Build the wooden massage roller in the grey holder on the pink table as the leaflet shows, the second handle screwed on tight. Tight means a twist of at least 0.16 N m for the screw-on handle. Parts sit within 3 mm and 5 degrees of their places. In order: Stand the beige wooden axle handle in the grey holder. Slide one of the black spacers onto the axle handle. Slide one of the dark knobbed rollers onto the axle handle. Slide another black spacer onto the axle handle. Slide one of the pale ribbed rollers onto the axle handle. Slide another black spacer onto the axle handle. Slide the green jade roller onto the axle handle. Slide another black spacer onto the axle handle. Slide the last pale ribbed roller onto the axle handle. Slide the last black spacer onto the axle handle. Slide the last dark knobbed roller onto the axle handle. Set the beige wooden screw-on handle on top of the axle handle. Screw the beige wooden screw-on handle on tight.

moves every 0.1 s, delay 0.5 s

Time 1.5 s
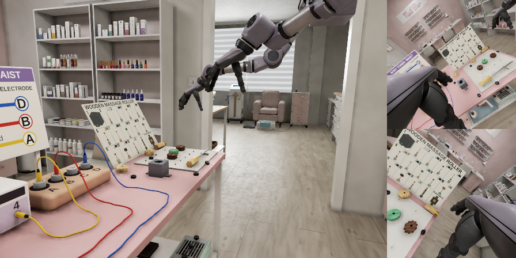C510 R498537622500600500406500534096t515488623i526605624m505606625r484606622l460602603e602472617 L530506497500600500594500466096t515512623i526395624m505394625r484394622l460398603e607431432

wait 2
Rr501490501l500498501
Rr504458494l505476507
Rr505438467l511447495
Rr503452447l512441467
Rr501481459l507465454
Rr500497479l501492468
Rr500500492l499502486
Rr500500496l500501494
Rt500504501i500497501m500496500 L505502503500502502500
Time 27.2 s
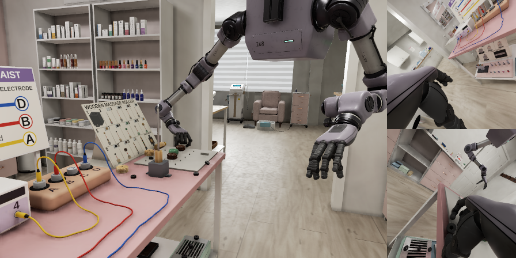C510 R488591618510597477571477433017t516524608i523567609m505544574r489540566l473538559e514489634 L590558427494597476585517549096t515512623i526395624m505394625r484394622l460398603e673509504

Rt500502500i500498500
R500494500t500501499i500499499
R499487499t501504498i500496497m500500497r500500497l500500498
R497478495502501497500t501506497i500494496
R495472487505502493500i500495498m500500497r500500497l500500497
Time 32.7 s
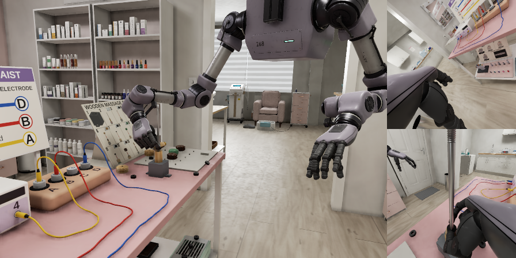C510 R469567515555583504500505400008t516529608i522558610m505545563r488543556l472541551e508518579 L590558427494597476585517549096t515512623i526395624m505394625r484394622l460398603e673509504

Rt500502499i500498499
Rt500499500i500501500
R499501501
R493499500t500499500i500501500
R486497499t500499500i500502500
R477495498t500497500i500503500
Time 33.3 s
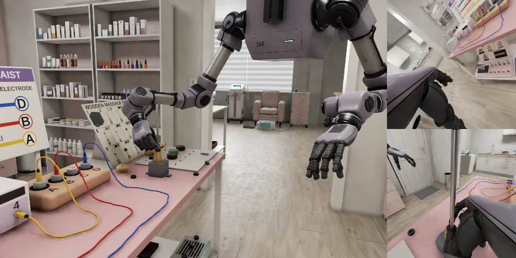C510 R469568515555583504500505400008t516528609i522558609m505545563r488543556l472541551e508519579 L590558427494597476585517549096t515512623i526395624m505394625r484394622l460398603e673509504

R470494501t500494500i501508501m500499503r500499503l500499502
R474495517499497505500t500492500i501511501m500499506r500498506l501498505
R483498535498493509500t500491501i501512500m500500506r500497507l501497505
R495503548498490510500t500491505i501511502m500500506r500499506l500498505
R505506551498488509500t500490509i501511507m500500505r500500504l500500504
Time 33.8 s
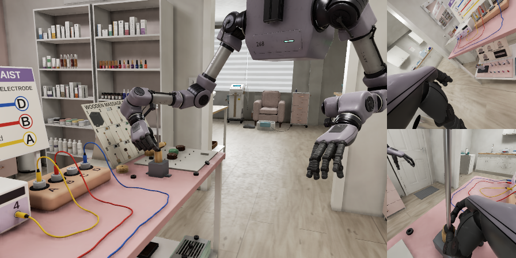C510 R463567515555583504500505400012t516526609i522561609m505545563r488543556l472541551e504516576 L590558427494597476585517549096t515512623i526395624m505394625r484394622l460398603e673509504

R516509549499486506500t500490512i501508510m500499504l500500503
R526511548499484504500t500490510i501510512
R531511544499483503500t500492506r500500501
R532511542499483502500t500495502i500506504
R532510540498483501500i500504501
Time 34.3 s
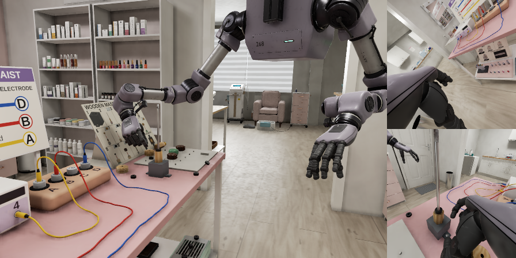C510 R456567533542590508513503401035t515512614i524579613m505544572r489540565l473537558e500512589 L590558427494597476585517549096t515512623i526395624m505394625r484394622l460398603e673509503

R530510537497484501500
R520512524498489500500
R509514511498494500500
R503510503499497500500
hold
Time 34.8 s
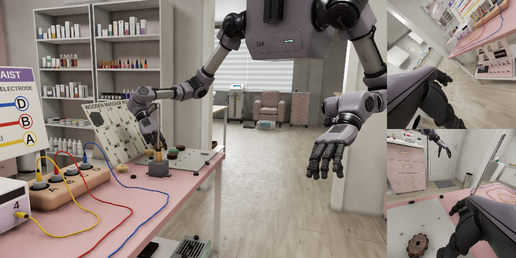C510 R472573558532593518544502410053t515500624i525592625m505543574r489540566l473537559e509507611 L590558427494597476585517549096t515512623i526395624m505394625r484394622l460398603e673509503

hold
hold
R500508499t500503500i500497500
R500516500t500506497i500494497
R500518500t500506496i500494496
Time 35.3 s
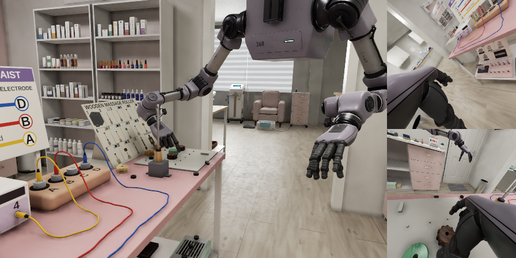C510 R477578565529594518554500416054t515500624i525593625m505543574r489540566l473537559e512507614 L590558427494597476585517549096t515512623i526395624m505394625r484394622l460398603e673509504

R500516500t500506493i500495493
R500513500t500505493i500496493
R500510500t500505493i500496493
R500505500t500505493i500495493
Rt500505494i500495494
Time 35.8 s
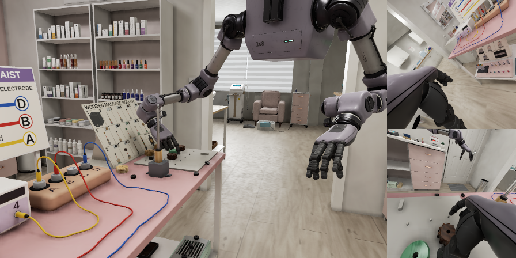C510 R477583565529594518554500416046t515505623i524587624m505543574r489540566l473537559e513510610 L590558427494597476585517549096t515512623i526395624m505394625r484394622l460398603e673509504

R500501500t500505496i500495497
Rt500504498i500495499
Rt500499500i500500499
Rt500502500i500498499m500500499r500500499l500500499
Rt501506500i500495499m500500497r500500497l500500498
